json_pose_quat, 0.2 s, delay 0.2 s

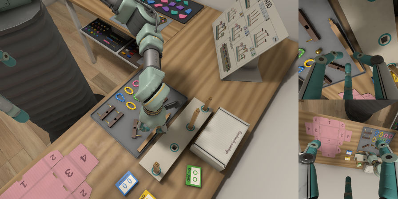R 452 23 436, 0 0 -100, 0 100 0, 142, tips 0 -82 147, 71 41 147, -71 41 147. L 513 316 56, 0 0 -100, 93 36 0, 30, tips 0 23 147, 20 -12 147, -19 -12 147. Base. Camera 742 191 690, -46 23 -86, 50 87 -3
{"right": {"position": [0.452, 0.023, 0.436], "rotation": [0.001, 0.000, -1.000, 0.001], "gripper": 0.142, "thumb": [0.000, -0.082, 0.147], "index": [0.071, 0.041, 0.147], "middle": [-0.071, 0.041, 0.147]}, "left": {"position": [0.513, 0.316, 0.056], "rotation": [0.001, 0.566, 0.824, -0.001], "gripper": 0.030, "thumb": [0.000, 0.023, 0.147], "index": [0.020, -0.012, 0.147], "middle": [-0.019, -0.012, 0.147]}, "base": [0.000, 0.000, 0.000]}

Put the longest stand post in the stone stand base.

{"right": {"position": [0.453, 0.022, 0.436], "rotation": [0.000, 0.000, -1.000, 0.001]}, "left": {"position": [0.509, 0.314, 0.028], "rotation": [0.001, 0.566, 0.825, -0.001], "middle": [-0.020, -0.012, 0.147]}}
